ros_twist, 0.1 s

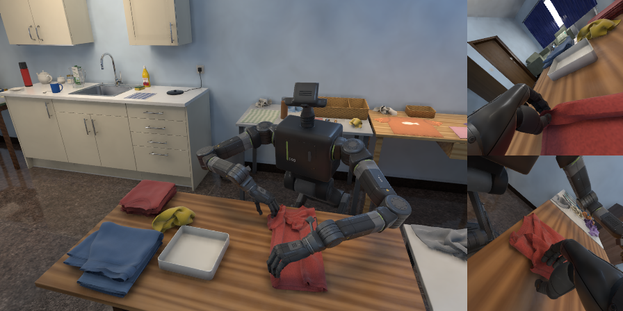R 384 -18 45, -4 8 -100, -39 91 9, 37, tips 15 21 124, 21 73 125, 4 73 125, -13 74 121, -28 76 109. L 656 175 48, 26 -27 -93, -63 67 -38, 0, tips 15 -42 123, 20 -57 125, 4 -56 125, -13 -51 122, -27 -53 109. Base. Camera 1368 534 843, -73 -54 -42, -59 81 -2

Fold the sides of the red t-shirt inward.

right_twist: {linear: {x: -0.014, y: 0.005, z: -0.061}, angular: {x: 0.09, y: 0.04, z: 0.13}}
right_gripper: {position: 0.037}
right_thumb: {thumb_x: 0.000, thumb_y: 0.000, thumb_z: 0.000}
right_index: {index_x: 0.000, index_y: 0.000, index_z: 0.000}
right_middle: {middle_x: 0.000, middle_y: 0.000, middle_z: 0.000}
right_ring: {ring_x: 0.000, ring_y: 0.000, ring_z: 0.000}
right_little: {little_x: 0.000, little_y: 0.000, little_z: 0.000}
left_twist: {linear: {x: 0.000, y: 0.000, z: 0.000}, angular: {x: 0.00, y: 0.00, z: 0.00}}
left_gripper: {position: 0.000}
left_thumb: {thumb_x: 0.000, thumb_y: 0.000, thumb_z: 0.000}
left_index: {index_x: 0.000, index_y: 0.000, index_z: 0.000}
left_middle: {middle_x: 0.000, middle_y: 0.000, middle_z: 0.000}
left_ring: {ring_x: 0.000, ring_y: 0.000, ring_z: 0.000}
left_little: {little_x: 0.000, little_y: 0.000, little_z: 0.000}
cmd_vel: {linear: {x: 0.000, y: 0.000}, angular: {z: 0.00}}
